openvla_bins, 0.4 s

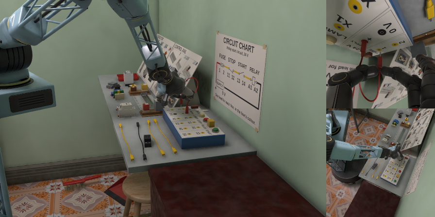R 78 -51 1492, 36 38 85, -88 -16 44, 3, tips 0 -16 159, 30 95 176, 0 10 161, -30 95 176. Camera 565, 0 -94 -34

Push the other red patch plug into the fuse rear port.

136 130 137 130 128 127 0 128 124 131 128 127 129 128 135 134 128 127 129
